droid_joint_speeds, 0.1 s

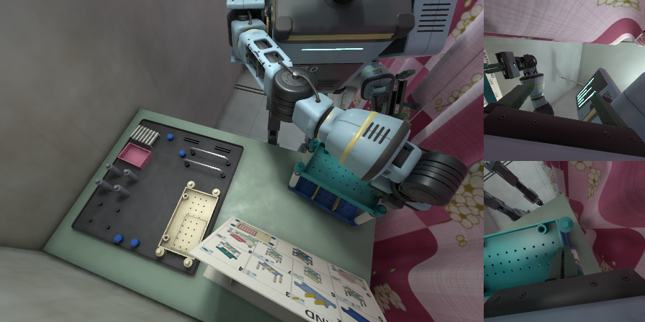R joints 122 -15 -91 36 -69 96 85, 540 107 169, -21 12 -97, 54 84 -1, 2. L joints -24 4 3 143 -11 52 104, 253 223 224, 55 -24 80, -81 9 58, 110. Torso joints 431. Base. Camera 741 -231 741, -46 -4 -89, -2 100 -3

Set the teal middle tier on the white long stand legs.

[-0.04, 0.04, -0.02, 0.08, -0.01, -0.05, 0.03, 1.00, 0.00, 0.00, -0.01, 0.00, -0.01, -0.01, 0.00, 0.00, 0.000, 0.000, 0.000, 0.00]
